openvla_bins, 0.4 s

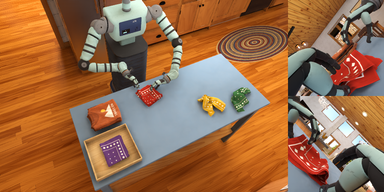R -61 -74 1522, 38 87 32, 47 12 -88, 49, tips 12 8 105, 18 71 105, 3 70 105. L 73 -54 1531, -55 73 41, 61 2 79, 36, tips 13 -15 104, 18 -64 105, 3 -63 105. Base. Camera 2098, 3 -57 -82

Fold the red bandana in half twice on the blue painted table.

128 128 128 128 128 128 157 128 128 128 128 128 128 128 128 128 125 129 127 128 128 128 114 128 128 128 128 128 128 128 128 128 128 128 128
